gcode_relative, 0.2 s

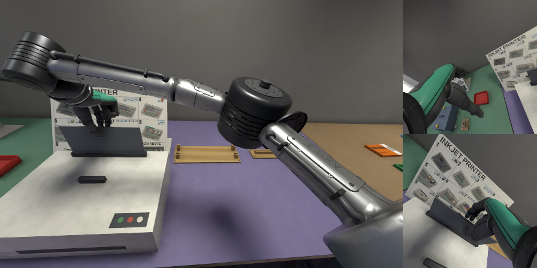R 585 114 210, 8 1 -100, 98 -19 8, 22, tips 15 28 124, 24 65 125, 6 66 126, -10 41 63, -22 40 56. L 532 395 375, 34 1 -94, -94 -1 -34, 96, tips 15 12 123, 21 -106 124, 4 -106 125, -13 -107 122, -28 -104 102. Base. Camera 169 -30 441, 78 -30 -55, -32 -94 6

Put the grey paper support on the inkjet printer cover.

T1 G91 G1 X0.0 Y0.0 Z0.0 A0.0 B0.0 C0.0 S22.6
T1 M100 (ring) 0.0 -0.5 1.8
T1 M100 (little) 0.2 -0.2 3.7
